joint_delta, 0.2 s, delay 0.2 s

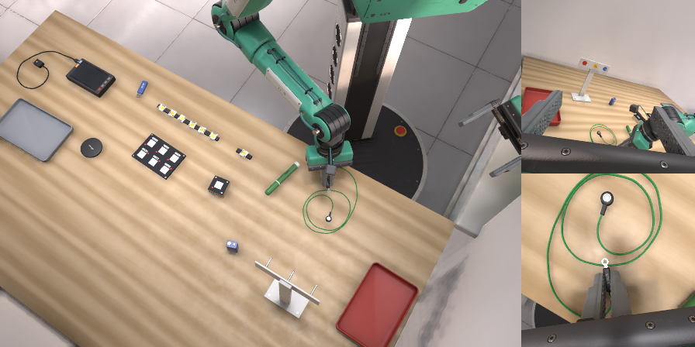R joints -26 20 -26 119 -5 -72 -148, 298 -183 20, 30 0 -95, 3 -100 1, 7. L joints -19 38 -16 128 103 -35 122, 378 100 301, 38 -92 -7, -88 -38 27, 110. Torso joints 808. Camera 794 -361 1220, -41 0 -91, 11 99 -4

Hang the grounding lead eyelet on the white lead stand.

R456471490565333518560493 L500499500499501499498500 T501
